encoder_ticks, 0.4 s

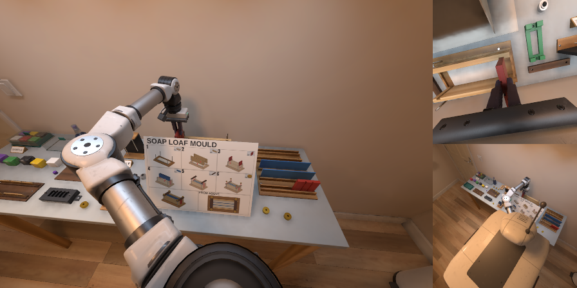R joints -60 101 92 73 79 92 -13, 803 244 1032, -1 0 -100, 0 100 0, 11. Torso joints 690. Base. Camera 252 8 1487, 73 7 -68, 10 -100 0
1363,3198,3091,2878,2947,3094,1900,11,690,0,0,2048

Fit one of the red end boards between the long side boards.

1362,3179,3104,2887,2961,3075,1896,0,690,0,0,2048
